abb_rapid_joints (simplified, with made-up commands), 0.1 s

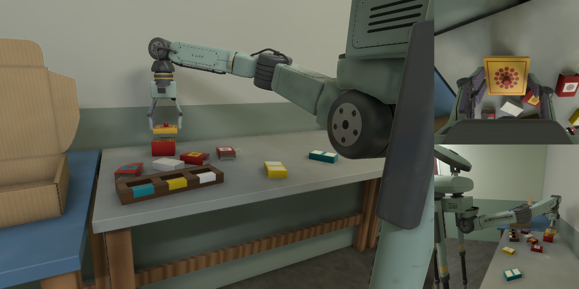R joints 17 104 -86 63 -78 101 -110, 832 164 97, -1 0 -100, -39 -92 0, 79. Torso joints 562. Base. Camera -1 411 245, 85 -46 -25, -47 -88 1
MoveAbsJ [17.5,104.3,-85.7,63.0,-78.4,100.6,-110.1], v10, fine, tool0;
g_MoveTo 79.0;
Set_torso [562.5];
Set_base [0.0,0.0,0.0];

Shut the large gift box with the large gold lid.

MoveAbsJ [16.2,104.0,-86.0,61.5,-79.1,100.0,-111.2], v100, fine, tool0;
g_MoveTo 77.3;
Set_base [-0.1,-0.1,0.0];
